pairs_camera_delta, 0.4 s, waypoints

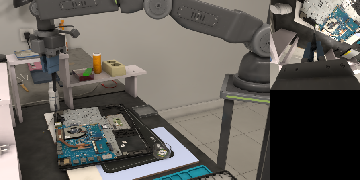R -262 -69 897, 0 93 36, 85 19 -49, 13. Camera 477, 0 -93 -36

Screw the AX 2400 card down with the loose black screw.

position x=+5 y=+0 z=+1 rotation rx=+0.0 ry=-47.9 rz=-18.3 grip=-6
